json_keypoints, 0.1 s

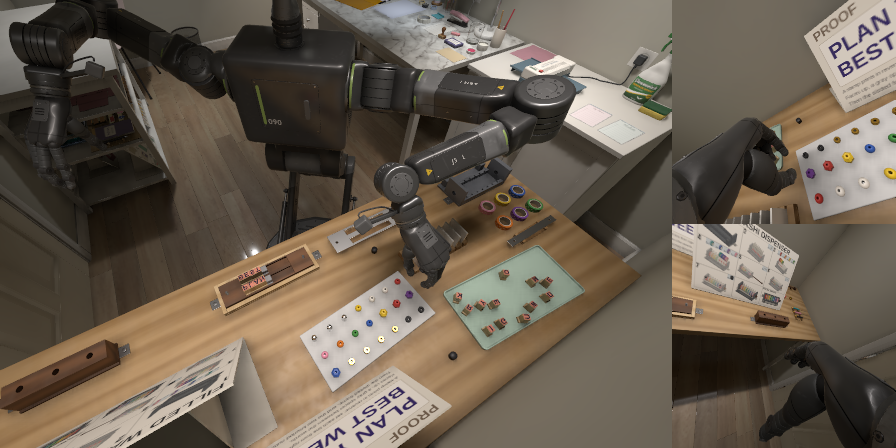R 317 -399 242, 0 0 -100, 100 0 0, 96, tips 15 -12 123, 21 106 124, 4 106 125, -13 107 122, -28 104 102. L 409 347 107, 6 6 -100, -65 -76 -8, 10, tips 15 -29 125, 15 -65 125, 6 -43 74, -10 -40 66, -21 -39 59. Base. Camera 721 218 694, -58 -9 -81, -15 99 0
{"right": {"points": [317.8, -399.7, 361.5, 259.5, -399.4, 241.7, 375.5, -399.5, 241.4], "thumb": [14.9, -12.1, 123.1], "index": [21.1, 105.7, 124.2], "middle": [4.0, 106.4, 125.3], "ring": [-12.5, 106.7, 121.6], "little": [-28.1, 104.4, 102.2]}, "left": {"points": [401.4, 340.0, 226.7, 398.9, 335.5, 105.9, 418.6, 358.5, 108.4], "thumb": [14.6, -28.9, 124.6], "index": [15.4, -65.3, 125.4], "middle": [6.3, -43.4, 74.0], "ring": [-9.7, -40.4, 65.8], "little": [-20.9, -38.8, 59.4]}, "base": [0.0, 0.0, 0.000]}

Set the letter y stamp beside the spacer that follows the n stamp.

{"right": {"points": [317.8, -399.2, 361.6, 259.4, -398.9, 241.8, 375.4, -399.0, 241.3], "thumb": [14.9, -12.0, 123.1], "index": [21.1, 105.6, 124.2], "ring": [-12.6, 106.7, 121.6]}, "left": {"points": [403.3, 410.7, 226.5, 399.4, 405.4, 105.8, 418.1, 428.8, 107.9], "thumb": [14.7, -28.4, 124.5], "index": [15.3, -64.9, 125.4], "middle": [6.3, -43.6, 74.4], "ring": [-9.7, -40.4, 66.0], "little": [-20.6, -38.8, 59.5]}, "base": [0.0, 0.1, 0.000]}
